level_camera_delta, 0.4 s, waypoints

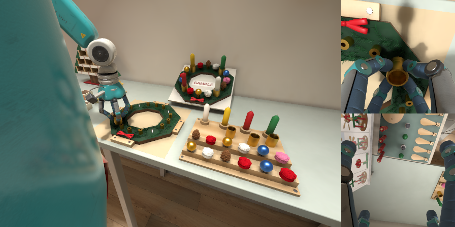R 512 -93 -59, 0 100 0, -55 0 83, 126, tips 0 -73 123, 72 0 123, 0 72 123, -72 0 123. L -194 275 443, -1 100 0, -87 -1 -49, 22, tips 0 17 123, 18 0 122, 0 -19 123, -18 0 122. Base. Head 57 31. Camera 314, 0 51 86, 100 0 0

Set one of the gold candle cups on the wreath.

R500500500t500500500i500500500m500500500 L500500500500465500508t500505500i504500500m500496500r496500500 B500500500 E500500
